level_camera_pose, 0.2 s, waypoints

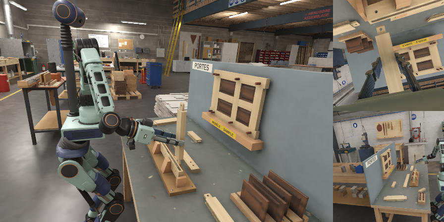R 57 346 715, 90 33 29, -31 0 95, 44. Base. Camera 564, 1 30 95, 100 -4 0
R514586429590533529469500595044 B500500500

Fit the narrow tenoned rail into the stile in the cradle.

R514590429590534529469500595035
